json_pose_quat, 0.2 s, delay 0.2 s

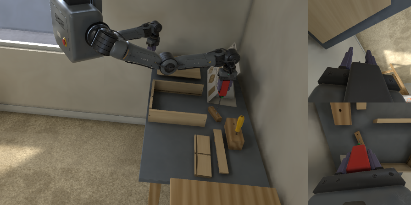R 678 -460 225, 0 1 -100, -91 42 0, 46. L 620 235 124, -5 10 -99, -96 -29 2, 40. Base. Camera -493 -1423 1192, 46 65 -61, 84 -53 8
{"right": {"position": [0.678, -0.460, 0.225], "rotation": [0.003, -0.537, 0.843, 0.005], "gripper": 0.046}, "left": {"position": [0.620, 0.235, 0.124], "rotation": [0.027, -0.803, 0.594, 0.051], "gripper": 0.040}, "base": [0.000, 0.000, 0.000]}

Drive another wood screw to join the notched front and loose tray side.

{"right": {"position": [0.677, -0.459, 0.206], "rotation": [0.002, -0.533, 0.846, 0.001], "gripper": 0.036}, "left": {"position": [0.621, 0.235, 0.124]}}
